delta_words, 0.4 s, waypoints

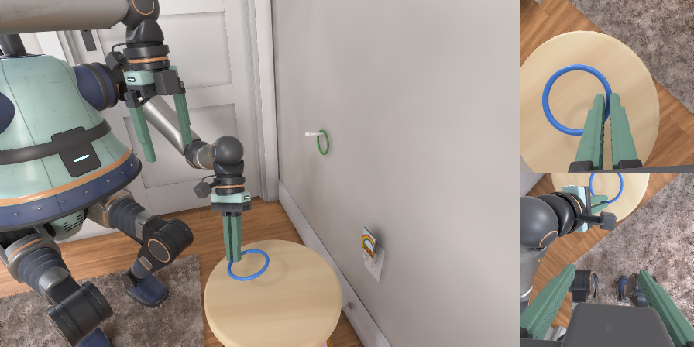R -184 181 484, 0 100 0, -52 0 -86, 80. L -88 432 450, -1 90 -44, -88 20 42, 6. Camera 960, -3 46 89, 100 7 0

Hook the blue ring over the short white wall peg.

R right 0 L right 53 up 32 away 136 tipnear 9 ccw 10 tipright 19 close 6
